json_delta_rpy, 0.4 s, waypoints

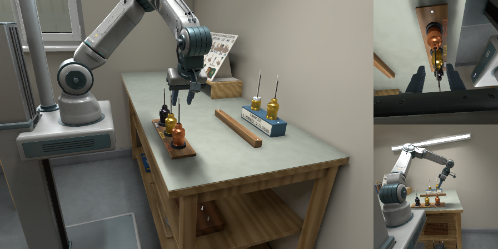R 388 -221 193, 1 50 -86, -100 2 0, 40. Base. Camera 155 -950 432, 30 87 -39, 95 -32 2

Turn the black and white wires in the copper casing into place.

{"arm": {"position": {"x": -0.1, "y": -21.9, "z": 73.7}, "rotation": {"roll": 0.1, "pitch": 0.0, "yaw": 0.1}, "grip": 0.75}}
